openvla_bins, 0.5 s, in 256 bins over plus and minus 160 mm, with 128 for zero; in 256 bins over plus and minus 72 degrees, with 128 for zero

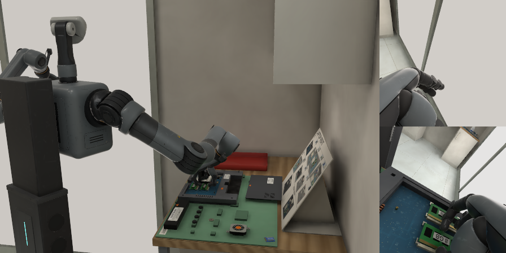R 65 255 1706, 2 98 19, -93 -5 37, 13, tips 17 26 108, 26 65 109, 6 45 63, -14 43 57. L -622 -178 1928, 65 49 58, 75 -32 -58, 96, tips 17 13 122, 29 -106 123, 6 -107 125, -18 -107 121. Base. Camera 666, -3 -97 -23

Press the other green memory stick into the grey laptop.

128 128 128 128 128 128 45 127 122 129 128 134 129 128 128 128 128 128 128 128 128 128 128 128 128 255 128 128 128 128 128 128 128 128 128 128 128 128 128 128 128
